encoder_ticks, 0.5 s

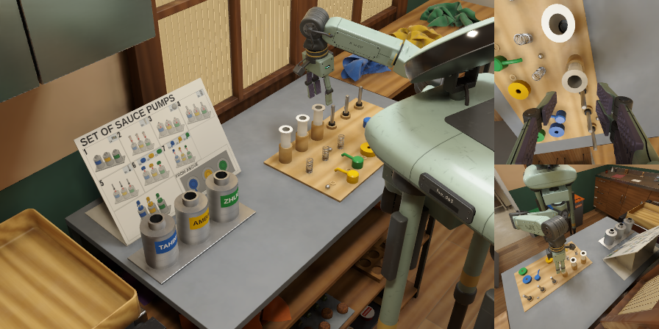R joints 57 110 -75 90 -77 109 -58, 730 -116 159, 1 -17 -99, 100 6 0, 56. Torso joints 609. Base. Camera -486 831 1042, 70 -39 -60, -50 -86 -3
2701,3305,1194,3076,1169,3290,1393,56,609,0,0,2048

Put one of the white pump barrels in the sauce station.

2702,3285,1179,3118,1161,3268,1426,56,609,0,0,2048
